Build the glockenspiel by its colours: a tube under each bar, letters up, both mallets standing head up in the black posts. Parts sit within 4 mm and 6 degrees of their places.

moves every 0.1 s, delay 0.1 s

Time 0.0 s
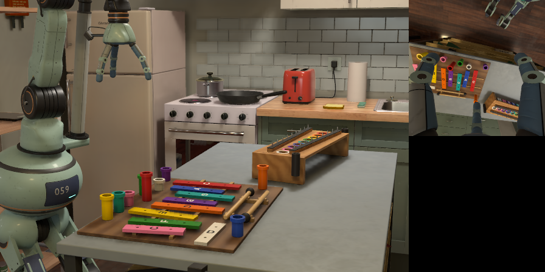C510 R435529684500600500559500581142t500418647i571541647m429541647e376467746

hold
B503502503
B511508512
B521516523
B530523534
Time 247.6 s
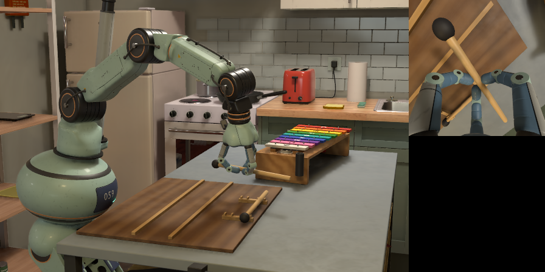C510 R523591647507598518600493499014t500485631i514508632m487506631e457508692

R503495511501482501500
R503494511501481501500t500501500i495498497m502501500
R503494511500481500500
R504495512500482500500
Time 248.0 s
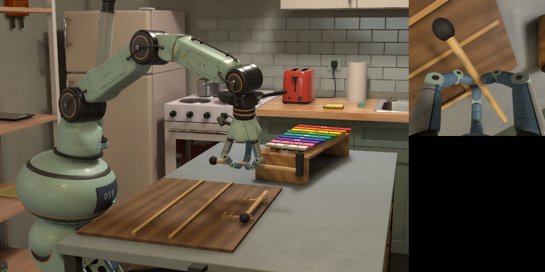C510 R524589652501598520596494528014t500485632i514509632m487507632e459509694

R504495512501482501500
R504495511501481502500
R504495512501481501500
R504495513501482501500
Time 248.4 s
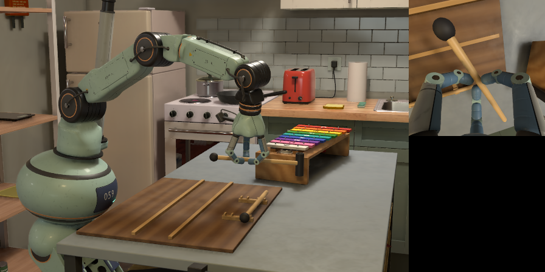C510 R526586657494598520584495553014t500485632i514509632m487507632e462511696

R504494512500482501500
R505495512500481501500
R505495512500481502500
R505495513500481502500
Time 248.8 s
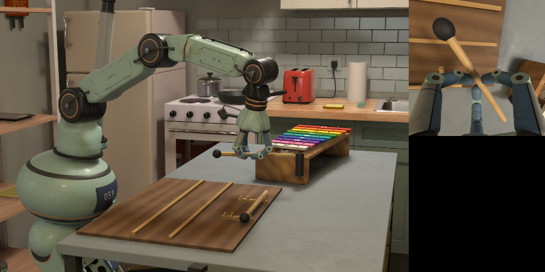C510 R527584662486598517566496575014t500485632i514509632m487507632e465512699

R505495513500482502500m503501499
R505494514500482502500
R505495514500481502500
R505495514500481502500
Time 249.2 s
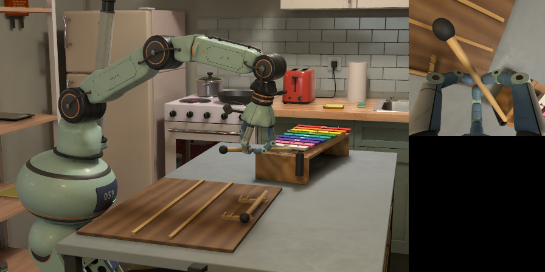C510 R529582668479597512543498590014t500485632i514509632m487507632e467513703

R505495514500481502500
R506494514499482502500
R506494514499482501500
R506494515499481502500
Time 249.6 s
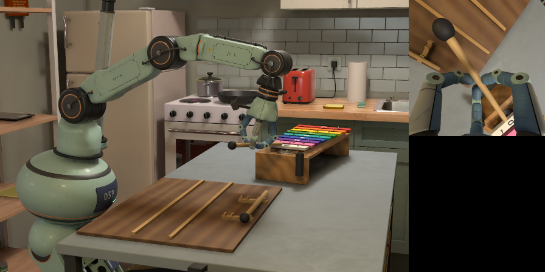C510 R532579674475597505516499599014t500485632i514509632m487507632e470513708

R506494515499481502500
R507495515499481502500
R507494515498481502500
R507494515498482502500
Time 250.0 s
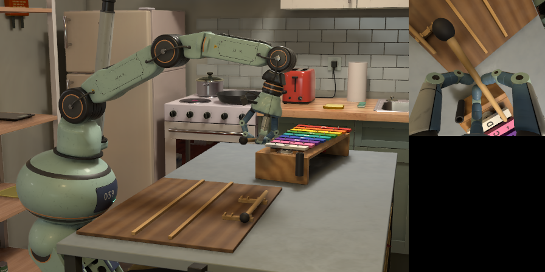C510 R535577680471596495487501599014t500485632i514509632m487507632e472512714

R507494516498482501500
R507494516497481501500
R507494515497481501500
R508494516497481501500
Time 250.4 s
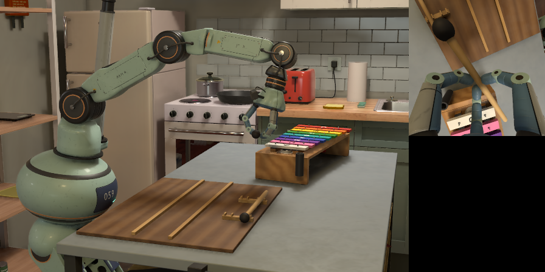C510 R538574686473595484460504592014t500485632i514509632m487507632e472509720

R509494516497482501500
R509493517497482501500
R508493517496482501500
R509493517496482500500
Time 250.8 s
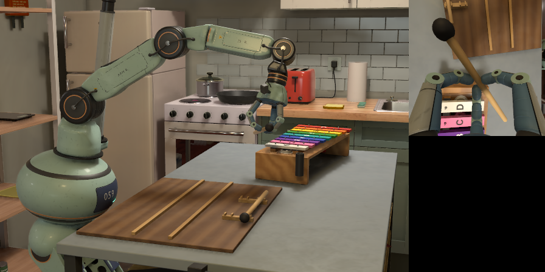C510 R542571693477593472436508577014t500485632i514509632m487507632e471505727

R509494517496482500500
R509494517496481500500
R510494518496481499500
R510493517496483499500
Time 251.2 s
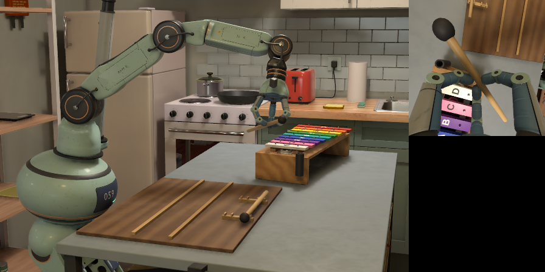C510 R546569700487591461418512556014t500485632i514509632m487507632e469501733

R506496511497490499500
hold
R500500499500500500500
hold
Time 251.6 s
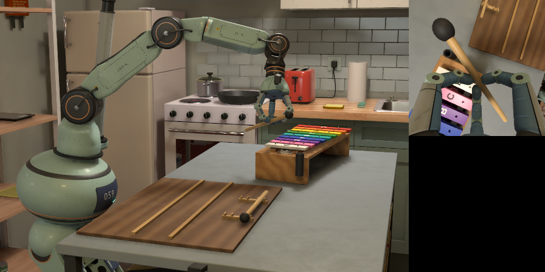C510 R548568703491590458413514548014t500485632i514509632m487507632e468499735

R501499501500499500500
R505497508498492499500
R509494515496485498500
R511493520495483498500
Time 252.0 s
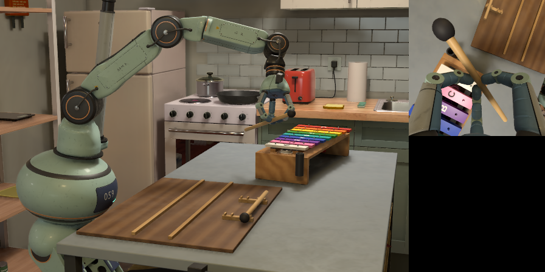C510 R550566706497589455408516537014t500485632i514509632m487507632e466497738

R512492520495482497500
R513493519495482496500
R513493519495482496500
R514493520494483495500
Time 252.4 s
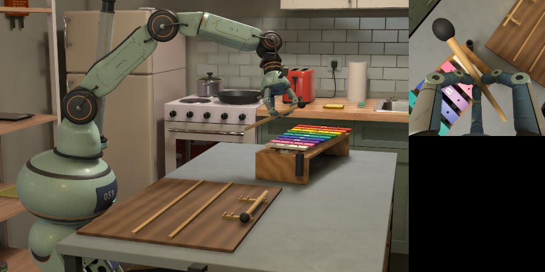C510 R556563714515585449403523510014t500485632i514509632m487507632e463492742

R514492521495483494500
R515492522495483494500
R516491521495483493500
R518492522495483492500
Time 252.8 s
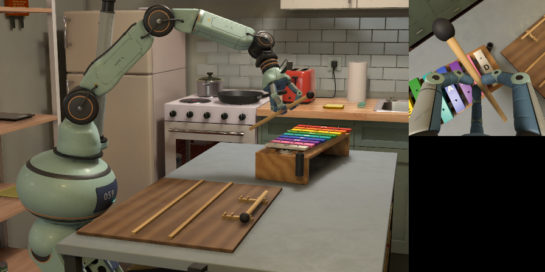C510 R563560723535578449406531483014t500485632i514509632m487507632e459489745

R519492522496484491500
R520492523497484490500
R521491524497485489500
R523491525497486487500
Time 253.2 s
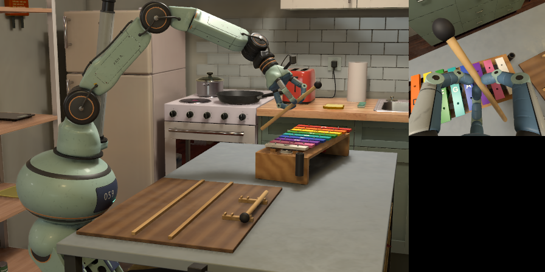C510 R573556733557569455418542460014t500485632i514509632m487507632e456486747

R525491525498486486500
R527491526499487485500
R528491527500489484500
R529492528501491483500
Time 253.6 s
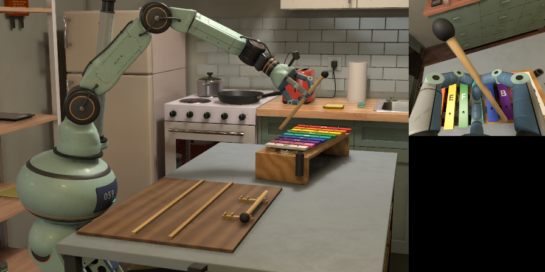C510 R585551745578553466438556446014t500485632i514509632m487507632e457488749

R530492528501492483500
R532491528502494482500
R533491527504497481500
R534492527505499480500
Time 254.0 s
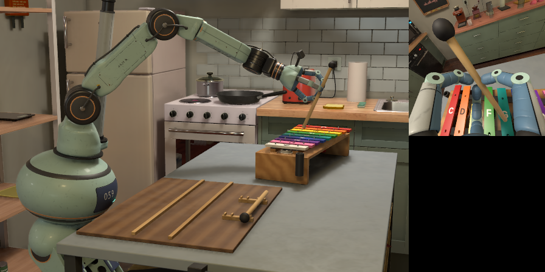C510 R599547757591533475459571443014t500485632i514509632m487507632e464495754

R533493526505501480500
R532495524505503480500
R530496523505504482500
R523499517504504486500
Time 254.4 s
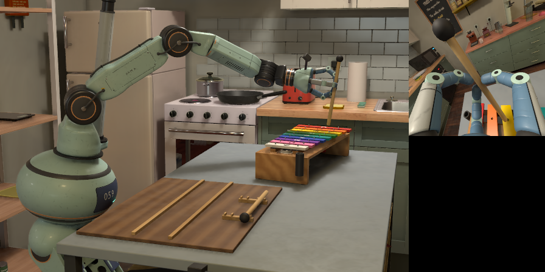C510 R613544768596509473478584450014t500485632i514509632m488507632e475511761

R515501511503504489500
R507501505
hold
R500499499500500499500
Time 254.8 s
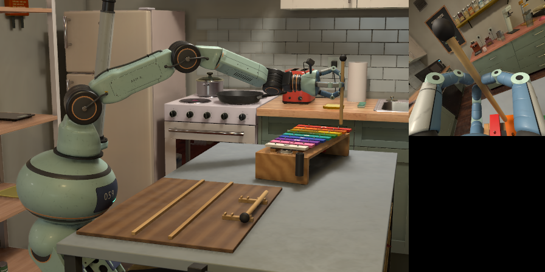C510 R617544771595501470484587453014t500485632i514509632m488507632e478520764

hold
hold
hold
B500504500
B500511500
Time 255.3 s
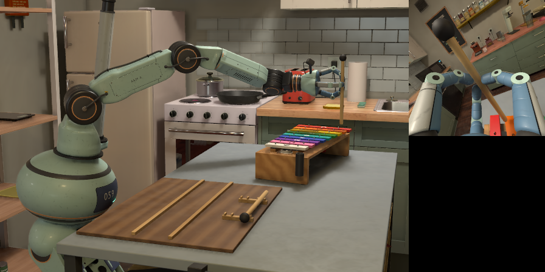C510 R617544771595500470485587453014t500485632i514509632m488507632e479520765

B500519500
B500526499
R500501502 B500530499
B500532499
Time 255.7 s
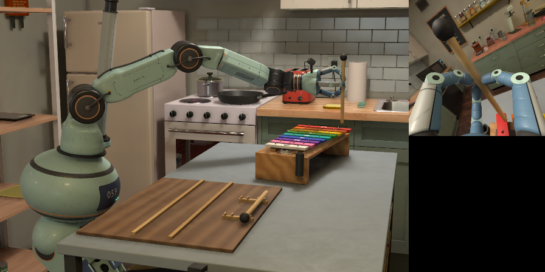C510 R620544779595500470485587453014t500485632i514509632m488507632e482520774

B499531500
B499528500
B500523500
B500516499
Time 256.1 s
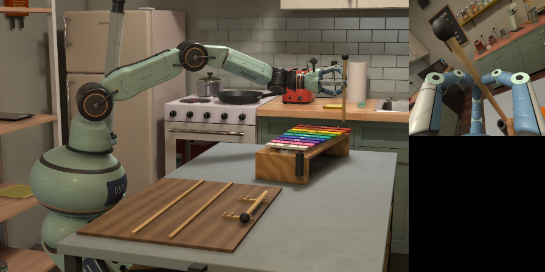C510 R624544792595500470485587453014t500485632i514509632m488507632e486520786

B500508499
hold
hold
hold
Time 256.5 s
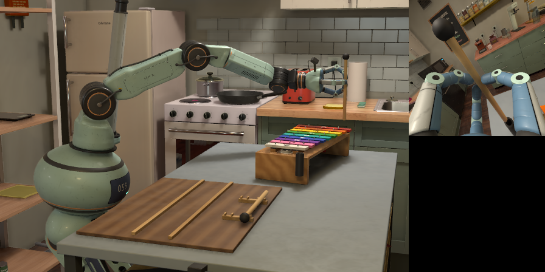C510 R625544794595500469484587453014t500485632i514509632m488507632e486520788

hold
hold
hold
hold
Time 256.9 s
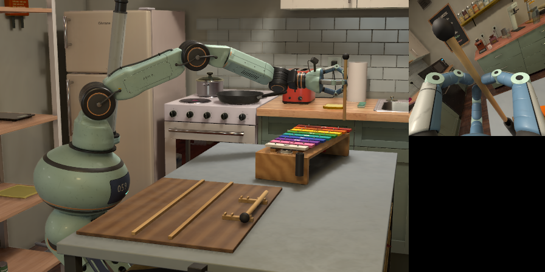C510 R625544794595500469485587453014t500485632i514509632m488507632e486520788

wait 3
R501503500
R502507500499499501500
R503510500
R502510500
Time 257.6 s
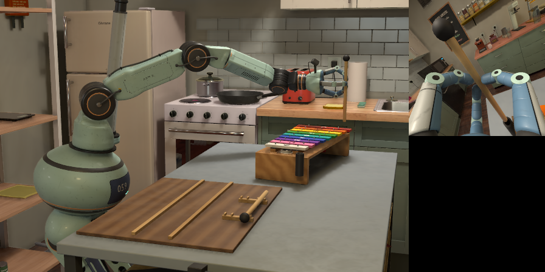C510 R626547794595501470484586452014t500485632i514509632m488507632e487521788

R502509501499500501500
R502507501499499501500
hold
hold
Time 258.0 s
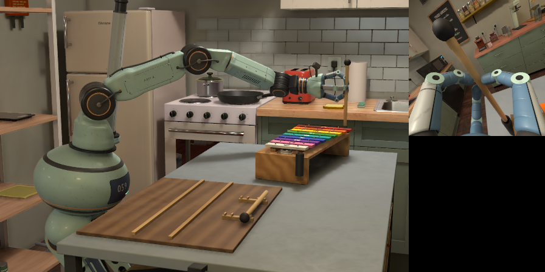C510 R627550794596502471484586451014t500485632i514509632m488507632e488523788

R500500500
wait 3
R501503500
R502506500
R502507500
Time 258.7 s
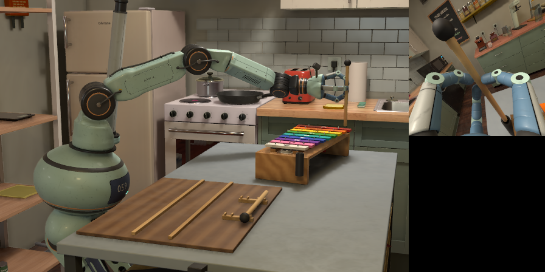C510 R627551794596502471484586451014t500485632i514509632m488507632e488524788

R500507500
R500506500
R500506500
hold
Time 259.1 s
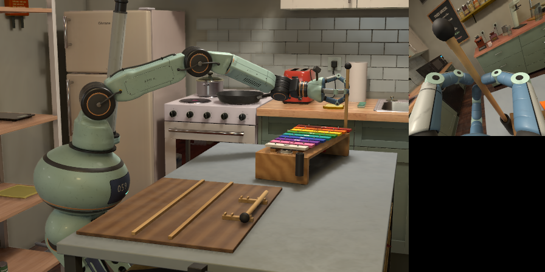C510 R627554794596502471484586451014t500485632i514509632m488507632e489526788

hold
Rt500500501
hold
hold
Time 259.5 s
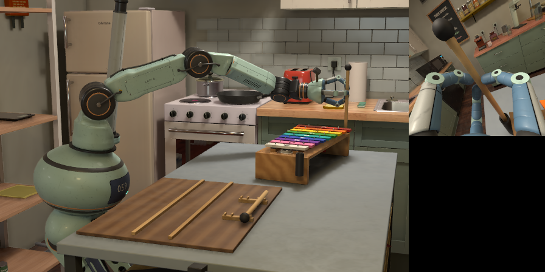C510 R627554794596502471484586451015t500485632i514509632m487507632e489526788

R500505500
R500510500
R500515500t500500499
R500518500
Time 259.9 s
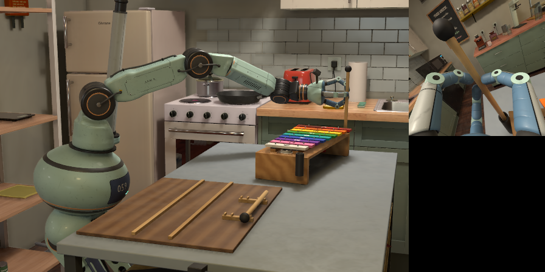C510 R627557794596502471484586451015t500485633i514509632m487507632e489528788

R500520500
R500518500
R500515500
R500511500
